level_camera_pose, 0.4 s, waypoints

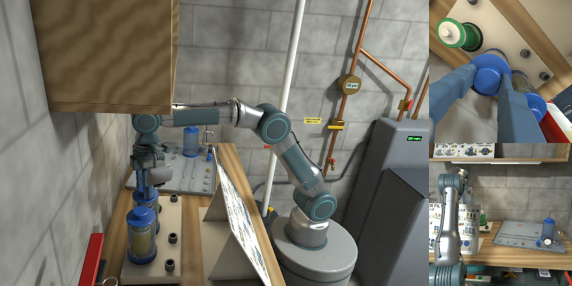R -165 530 741, 0 100 1, 54 0 -84, 41. Base. Camera 720, 3 42 91, 100 -7 0
R459633435500600501554500416041 B500500500

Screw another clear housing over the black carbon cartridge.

R454633435499600501474500403032
